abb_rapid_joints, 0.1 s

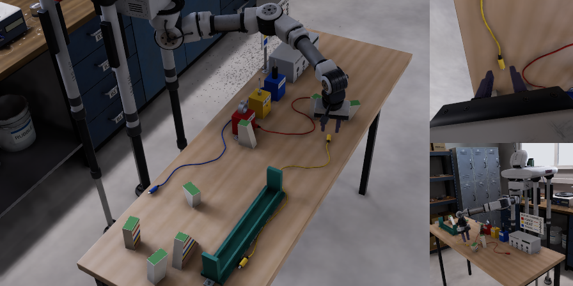R joints -26 97 103 70 84 88 36, 859 -46 58, -3 16 -99, -98 -21 0, 36. Torso joints 672. Base. Camera 1175 -1479 1296, -35 66 -67, 91 42 -6
MoveAbsJ [-26.3,97.3,102.9,69.5,84.2,88.3,36.1], vmax, fine, tool0;
g_MoveTo 36.0;
Set_torso [671.8];
Set_base [0.0,0.0,0.0];

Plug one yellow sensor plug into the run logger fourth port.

MoveAbsJ [-26.4,96.3,103.8,70.0,85.1,87.0,35.6], vmax, fine, tool0;
g_MoveTo 30.0;
Set_base [-0.1,0.0,0.0];
